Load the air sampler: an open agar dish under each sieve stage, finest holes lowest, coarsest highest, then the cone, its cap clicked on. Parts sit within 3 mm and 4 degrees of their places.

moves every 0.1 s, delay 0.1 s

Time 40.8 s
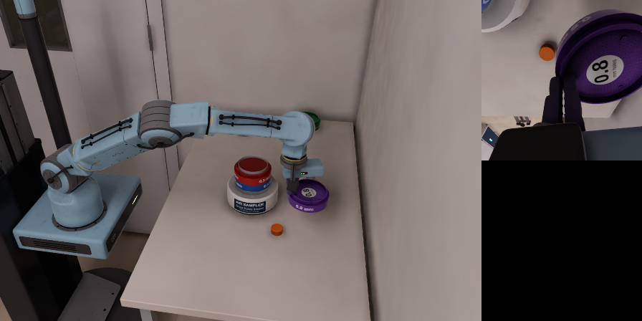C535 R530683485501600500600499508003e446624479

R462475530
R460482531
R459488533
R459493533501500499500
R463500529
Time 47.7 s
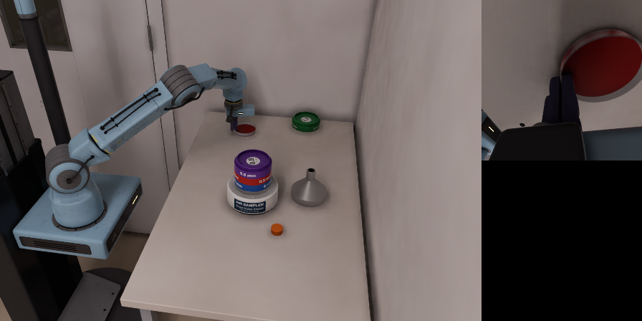C535 R492716614500600500599500511001e453638548

R503480473500496500500
R503475463500495500500
R503472457500494500500
R503471453500495500500e494474459
R504472453500495501500
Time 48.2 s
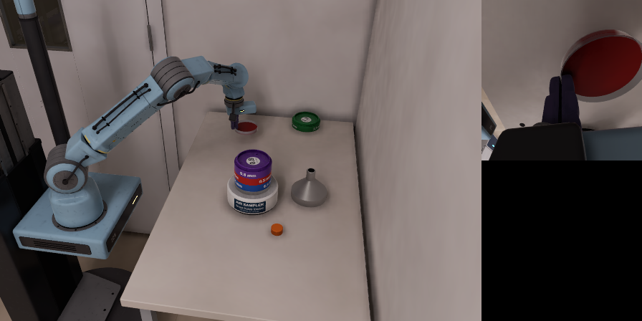C535 R493702594501600500598499520001e450624530

R504473452500495501500
R503473452500495500500
R503474452500494500500
R504475451500494500500
R504476450500495500500
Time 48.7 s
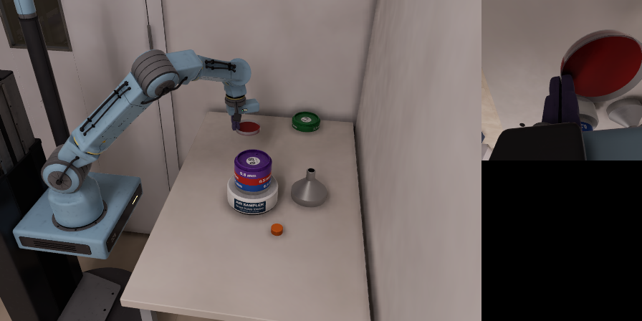C535 R495688567501600500595499530001e442612511

R504477451500495501500
R504478450500495501500
R504480450500495500500e482489471
R503480448500495500500e482491471
R504483448500495500500
